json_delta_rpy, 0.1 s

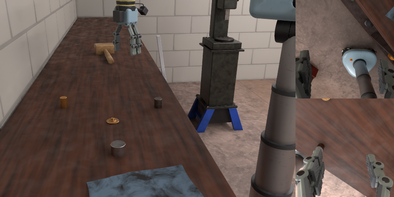R 342 -482 207, 1 -1 -100, -1 -100 1, 73. L 615 241 230, 0 0 -100, 0 -100 0, 104. Camera 1130 215 443, -74 -56 -37, -61 79 0

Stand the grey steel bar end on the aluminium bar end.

{"right": {"position": {"x": -5.0, "y": 12.5, "z": -15.5}, "rotation": {"roll": -0.1, "pitch": -1.4, "yaw": -0.2}, "grip": 0.60}}
